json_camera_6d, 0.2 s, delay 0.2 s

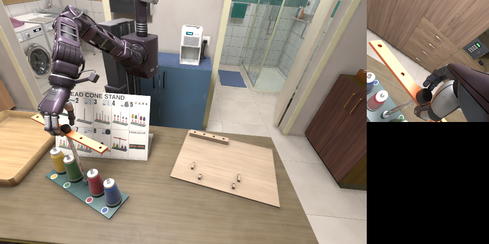R -345 16 556, -7 79 61, -23 58 -78, 36, tips 13 15 104, 20 64 105, 6 64 106, -8 33 55, -18 33 50. Base. Camera 1516, 7 -79 -61
{"arm": {"position": [-0.345, 0.016, 0.556], "rotation": [0.970, 0.197, -0.141, -0.231, 0.577, -0.784], "gripper": 0.036, "thumb": [0.013, 0.015, 0.104], "index": [0.020, 0.064, 0.105], "middle": [0.006, 0.064, 0.106], "ring": [-0.008, 0.033, 0.055], "little": [-0.018, 0.033, 0.050]}, "base": [0.000, 0.000, 0.000]}

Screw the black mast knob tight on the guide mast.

{"arm": {"position": [-0.345, 0.016, 0.556], "rotation": [0.970, 0.197, -0.141, -0.231, 0.577, -0.783], "gripper": 0.026, "thumb": [0.013, 0.020, 0.104], "index": [0.020, 0.059, 0.105], "middle": [0.006, 0.058, 0.106], "ring": [-0.008, 0.033, 0.055], "little": [-0.018, 0.033, 0.049]}, "base": [0.000, 0.000, 0.000]}
